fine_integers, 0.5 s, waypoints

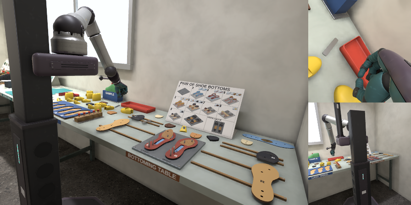R 540 207 97, 9 -18 -98, 92 38 1, 0, tips 17 37 106, 19 55 108, 7 44 72, -10 40 64, -21 39 58. Base. Camera -324 -771 378, 77 59 -23, 62 -78 7
53966,20745,9681,16501,24632,-1532,0,1739,3746,10590,1910,5460,10752,657,4360,7169,-963,4008,6394,-2119,3924,5791,0,0,0

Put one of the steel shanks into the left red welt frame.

56814,25670,9463,7471,29491,-929,1297,1738,2664,10652,1745,6581,10768,657,4359,7415,-964,4010,6593,-2143,3926,5959,-1,4,0
